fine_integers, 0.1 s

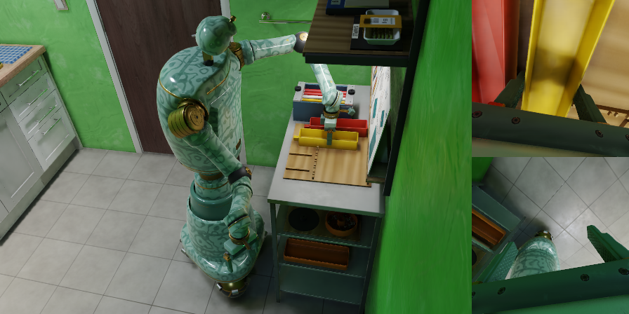R 322 -472 -3, 0 0 -100, -50 -86 0, 110. L 509 219 49, 0 1 -100, 8 -100 -1, 70. Base. Camera 712 -1288 1255, -31 69 -65, 94 33 -10
32165,-47217,-323,-30308,8169,-2,11000,50855,21943,4929,-31329,-1334,-49,7032,0,0,0

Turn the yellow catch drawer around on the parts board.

32154,-47205,-311,-30307,8169,-3,11000,50862,21920,4836,-31296,-1467,-167,8309,-6,-6,0
